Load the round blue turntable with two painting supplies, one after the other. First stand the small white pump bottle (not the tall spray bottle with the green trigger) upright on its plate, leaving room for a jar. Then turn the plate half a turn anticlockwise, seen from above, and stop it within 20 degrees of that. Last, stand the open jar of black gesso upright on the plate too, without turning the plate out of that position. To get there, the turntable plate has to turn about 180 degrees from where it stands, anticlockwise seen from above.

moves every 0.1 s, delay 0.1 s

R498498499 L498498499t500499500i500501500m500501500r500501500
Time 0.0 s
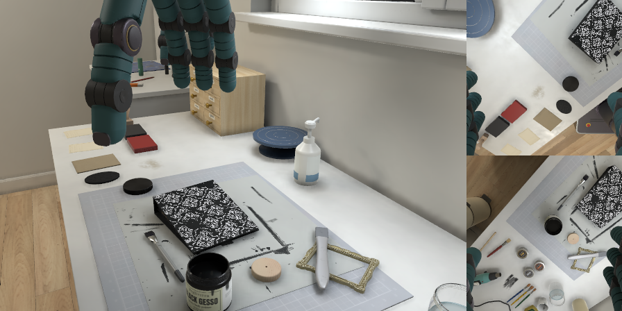C523 R481527369501600500532500595202t500381732i537616735m500616735r463616735e379393355 L476529490501600500467500406202t500620732i537383734m500383734r463383734e387375473

L501501498500499498500t500494500i500506500m500506500r500506500
L504506497500498495500t500488500i500512500m500512500r500512500
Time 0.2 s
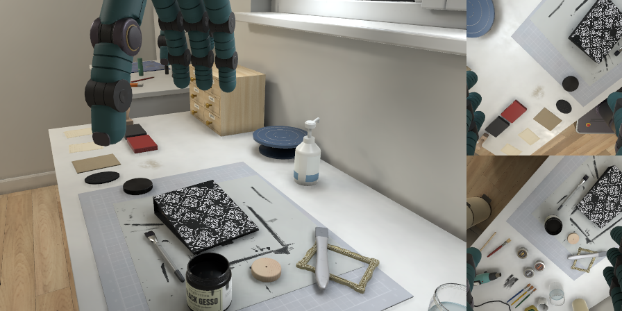C523 R481527369501600500532500595202t500381732i537616735m500616735r463616735e379393355 L477530490502600500468501405202t500618732i537385735m500385735r463385735e387375473

L508513495499496490500t500488500i500512500m500512500r500512500
L513520494499495485500t500490500i500511500m500511500r500511500
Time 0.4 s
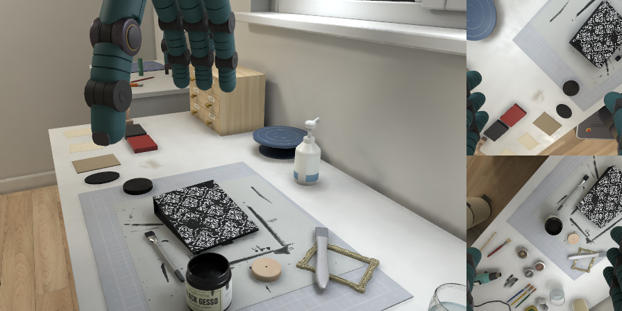C523 R481527369501600500532500595202t500381732i537616735m500616735r463616735e379393355 L478532489505600500469502405191t500611732i537392735m500392735r463392735e387375473

L516524493499494482500t500493500i500511500m500511500r500511500
L516526492499493481500t500494500i500511500m500511500r500511500
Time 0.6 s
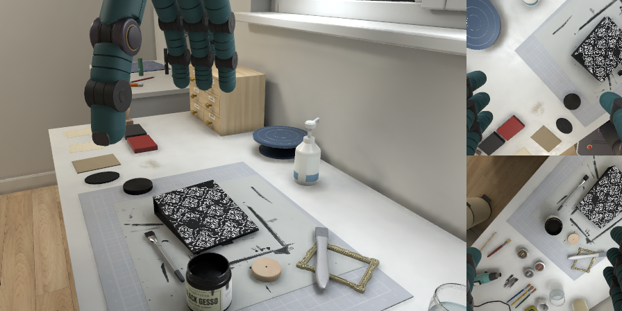C523 R481527369500600500532500595202t500381732i537616735m500616735r463616735e379393355 L482537488516599500473504404179t500605732i537399735m500399735r463399735e387375473

L516526492498492481500t500494500i500511500m500511500r500511500
L516526492498493481500t500493500i500511500m500511500r500511500
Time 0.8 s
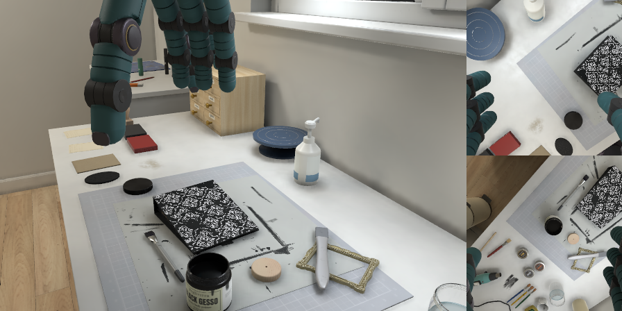C523 R481527369500600500532500595202t500381732i537616735m500616735r463616735e379393355 L487543487529596500479506402168t500602733i537406735m500406735r463406735e387376474

L516527492499493481500t500492500i500511500m500511500r500511500
L517527491499493480500t500492499i500511500m500511500r500511500
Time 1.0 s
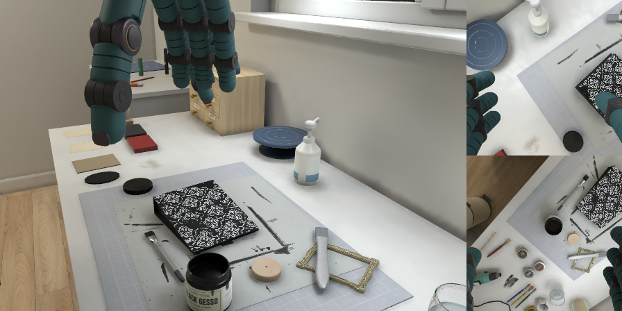C523 R481527369501600500532500595202t500381732i537616735m500616735r463616735e379393355 L491549485541591500485507401158t500598733i537412735m500412735r463412735e389378476

L517527491498493480500t500491499i500512500m500512500r500512500
L517527492498493481500t500491499i500512500m500512500r500512500
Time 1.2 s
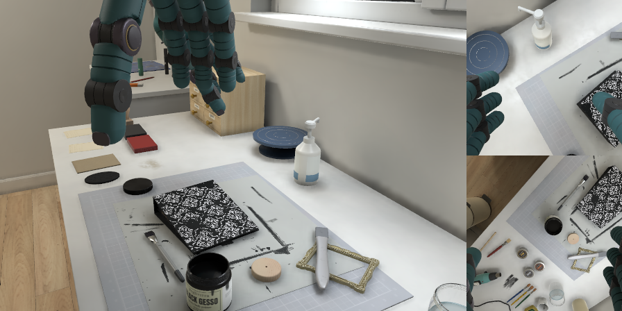C523 R481527369501600500532500595202t500381732i537616735m500616735r463616735e379393355 L496555484553585503492508401146t500593732i537419735m500419735r463419735e393383479

L517528492498493481500t500490500i500512500m500512500r500512500e531544518
L518528490498493481500t500490500i500512500m500512500r500512500e536551513
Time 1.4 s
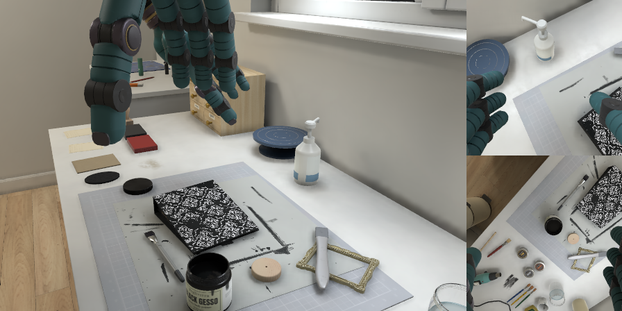C523 R481527369501600500532500595202t500381732i537616735m500616735r463616735e379392355 L501562482566575506500508400131t500587732i537428735m500428735r463428735e401394484

L518530490498493481500t500489500i500512500m500512500r500512500e538559512
L519531492498493480500t500489500i500505500m500505500r500505500e539567509
